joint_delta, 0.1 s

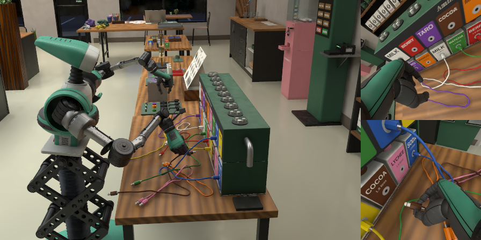R joints 63 27 -64 101 21 -108 150, 575 -108 82, 51 23 -83, 11 -97 -21, 4, tips 16 33 124, 16 58 125, 7 45 63, -10 43 56, -22 42 50. L joints 94 85 -65 123 73 -82 48, 469 333 262, 1 -1 -100, -98 -17 -1, 13, tips 15 -27 124, 15 -67 125, 7 -43 74, -10 -41 66, -21 -39 60. Torso joints 228. Base. Camera 480 -1735 875, 3 93 -36, 100 -4 -2

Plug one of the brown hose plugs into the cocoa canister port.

R523439500354487542514496t504529488i506470484m500500500r500500500l501499500 L501500501500502498500500t500500500i500500500m500500500r500500500l500500500 T499
